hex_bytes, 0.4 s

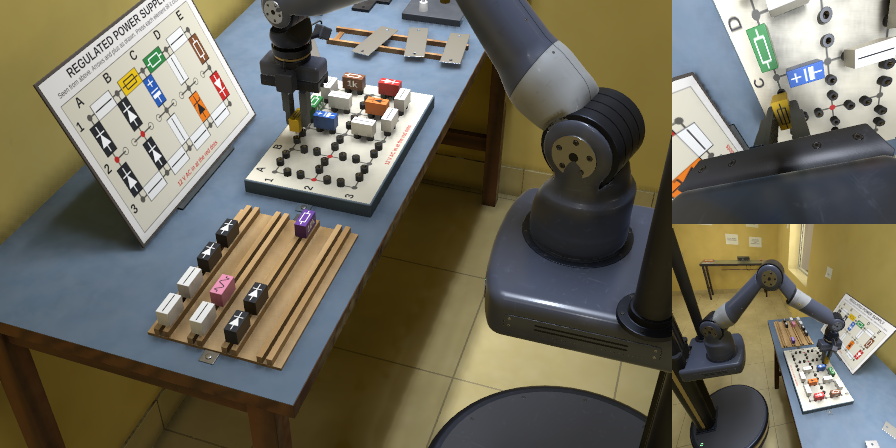R -104 855 1382, 1 100 0, 93 -1 -37, 19. Base. Camera 909, -3 62 78, 100 4 0

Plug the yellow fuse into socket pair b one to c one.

7F2808929800800800E97800800800
